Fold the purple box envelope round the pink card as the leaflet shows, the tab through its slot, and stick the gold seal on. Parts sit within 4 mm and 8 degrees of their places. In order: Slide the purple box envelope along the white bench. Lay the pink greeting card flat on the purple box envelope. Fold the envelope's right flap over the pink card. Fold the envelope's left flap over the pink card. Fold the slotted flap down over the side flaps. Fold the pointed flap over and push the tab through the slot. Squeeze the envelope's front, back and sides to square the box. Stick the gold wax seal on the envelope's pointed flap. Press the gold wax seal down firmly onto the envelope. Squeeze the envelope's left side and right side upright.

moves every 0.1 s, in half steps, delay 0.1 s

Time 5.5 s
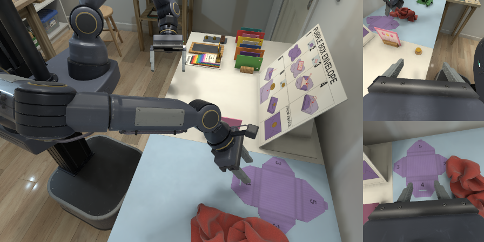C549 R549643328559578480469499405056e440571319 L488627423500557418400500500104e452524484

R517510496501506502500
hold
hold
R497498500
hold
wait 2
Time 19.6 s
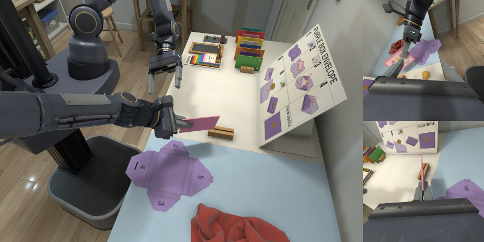C549 R507636365576557531520524405002e419558302 L485627395496543410419551528104e468535484

R436492467517466504500 L490502444490520469500
R436492467518466506500 L490500444489520470500
R438492466519468505500 L491500445490520469500
R436492467518468503500 L491500445490520469500
R438492468517468504500 L490502446489520470500
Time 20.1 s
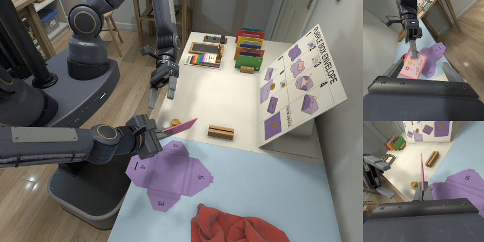C549 R490634356560552560546540420002e399560290 L483628379490536407443574535104e478544481

R442492470515470506500 L489500449490520472500
R451492475514476504500 L493500459492514478500
R465494482510482502500 L494500471494510484500
R481496492506490501500 L497500487497506490500
R493498501
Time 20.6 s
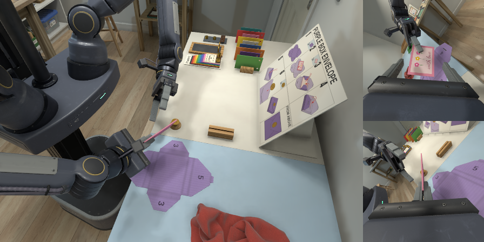C549 R477632349543546578560550438002e389562286 L481628368483532407465587536104e485552475

hold
hold
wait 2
R500500503
L500498503
R500498503
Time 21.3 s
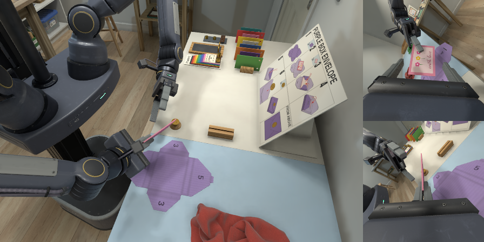C549 R478633349543546578560550438002e389562286 L481628368483532407466587536104e485552476

hold
hold
hold
L501506492500500500494
L505512478
L507516468
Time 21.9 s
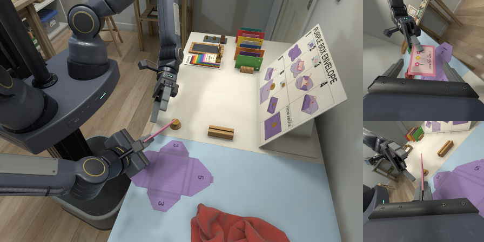C549 R478632349543546578560550438002e390562286 L482629367483532407465587536104e486552475

L508518465
L507516471
L505512478
hold
L500500497
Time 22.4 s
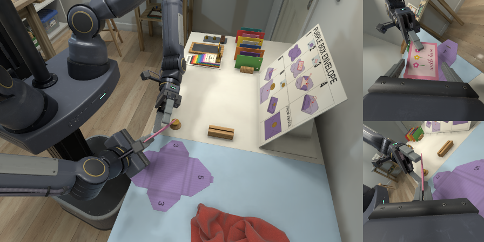C549 R478632349543546578560550438002e390562286 L484634359483532407465587536098e491559469

hold
hold
L498498501500500500487
hold
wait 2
R500498500
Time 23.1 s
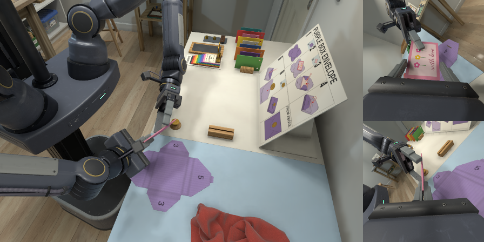C549 R478633349543546578560550438002e390562286 L485633359483532407465587536087e490559469

hold
L496500501500500500497
hold
L497500503
R500498500500502500540
R500498500500502500540
R500498500500502500540
R500498500500500500540
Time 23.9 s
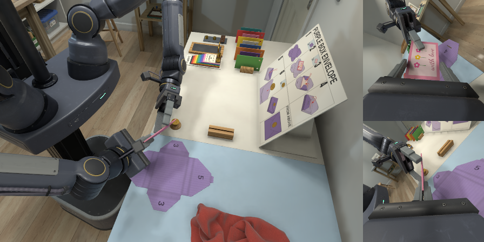C549 R478633349542546578560550438002e390562286 L484633359484532407465587536087e491560469

R498498501500500500535
hold
hold
hold
R497498500
R490492488
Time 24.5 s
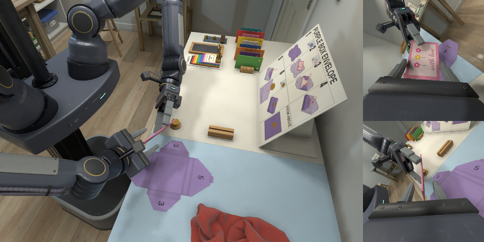C549 R478633349543546578560550437048e390562286 L484634359483532407465587536087e491559469

R480486472
R472480453500502500500e456486497
R470480439496506501500
R485492435490516503500 L500502497504496505500
R504508439485526504500 L503506495507492512500
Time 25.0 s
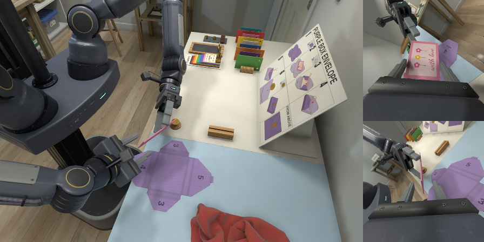C549 R473629339544547576558549436048e382558286 L484634359483532407465587536087e491559469

R516520448484528506500 L508512494511488520500
R521522449481530505500 L508514494513486525500
R523522453479530507500 L508516491514484527500
R522522454481530505500 L508516491514482527500
R522522454482530507500 L508516491514484527500
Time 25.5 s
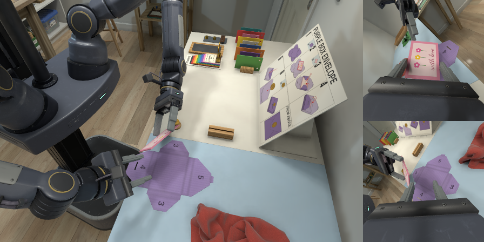C549 R477634324558560554537540416048e380551290 L486637357487539409446574539087e491558465

R520522452482530507500 L508514491516484529500
R520522452481530505500 L509514492517484527500
R519524454479530507500 L508516491514482527500
R518528465479530507500 L508516491514482527500
R516534479481530505500 L506516492516484529500
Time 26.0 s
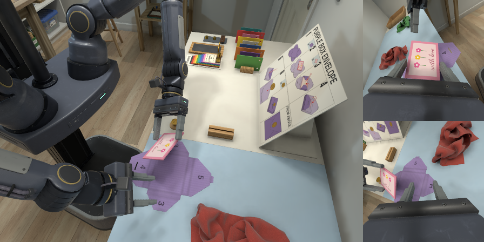C549 R483640311566571526509526404048e386546294 L489641354490548413423551538087e490555458

R512546498482530507500 L506514492516484529500
R507552512484528506500 L506514492514484527500
R504546520485520504500 L508514494514484527500
R500534516490514503500 L505516491516482526500
R500516510e531504513 L505520488517482527500
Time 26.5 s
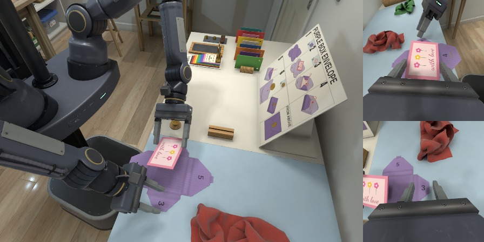C549 R486652311565576498484511402048e402546300 L491646351488557419408524531087e487551446

L503524485514484527500
R498498501 L501530479511488522500
L497534474509492514500
L496534473
L495526478501498502500
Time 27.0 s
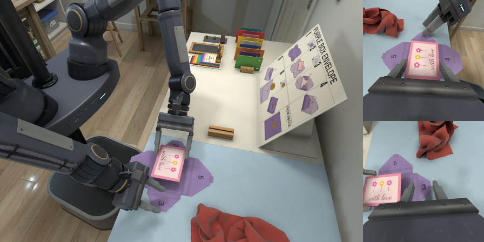C549 R486655312564576495481509402048e405546301 L492655345485564425402500520087e486553431

L497512490
hold
L498500501
hold
R498500501
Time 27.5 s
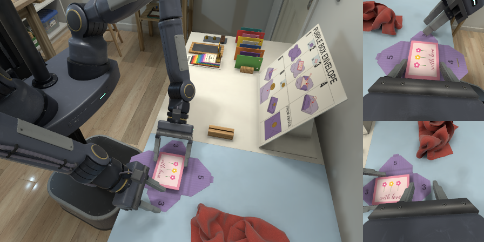C549 R486655312564576495481509402048e405546301 L492657343485564425402500519087e487555430

R500508503500502500500 L500502503
R500514503 L500508503
R500510503 L498510501
L500508500
L500504500
